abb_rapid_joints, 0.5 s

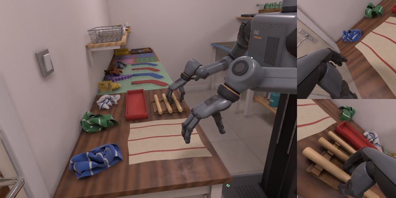R joints -12 50 -23 131 13 -64 44, 453 -258 835, 1 -1 -100, 100 2 1, 38, tips 17 20 123, 26 74 125, 6 74 124, -15 75 121. L joints -5 88 -14 144 41 -62 64, 456 269 962, -1 1 -100, -100 1 1, 96, tips 17 13 122, 29 -106 123, 6 -107 125, -18 -107 121. Torso joints 663. Base. Camera 632 783 1325, -1 -91 -41, -100 5 -8
T_ROB_R: MoveAbsJ [-12.4,50.2,-22.8,130.7,12.9,-63.9,43.9], vmax, fine, tool0;
T_ROB_R: g_MoveTo 38.0;
T_ROB_R: Set_thumb [17.1,19.6,123.4];
T_ROB_R: Set_index [26.0,74.1,124.5];
T_ROB_R: Set_middle [5.6,74.2,124.4];
T_ROB_R: Set_ring [-15.0,74.5,121.2];
T_ROB_L: MoveAbsJ [-5.2,88.0,-13.5,143.9,40.7,-61.6,64.2], vmax, fine, tool0;
T_ROB_L: g_MoveTo 96.0;
T_ROB_L: Set_thumb [16.9,12.7,122.0];
T_ROB_L: Set_index [29.1,-106.0,123.5];
T_ROB_L: Set_middle [5.6,-106.9,124.6];
T_ROB_L: Set_ring [-18.0,-107.0,121.0];
Set_torso [662.7];
Set_base [0.0,0.0,0.0];

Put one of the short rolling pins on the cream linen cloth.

T_ROB_R: MoveAbsJ [-12.5,50.0,-23.0,130.3,12.7,-63.6,43.9], vmax, fine, tool0;
T_ROB_R: g_MoveTo 28.1;
T_ROB_R: Set_thumb [17.1,24.6,123.4];
T_ROB_R: Set_index [26.0,70.1,124.5];
T_ROB_R: Set_middle [5.6,69.2,124.4];
T_ROB_R: Set_ring [-15.0,69.5,121.2];
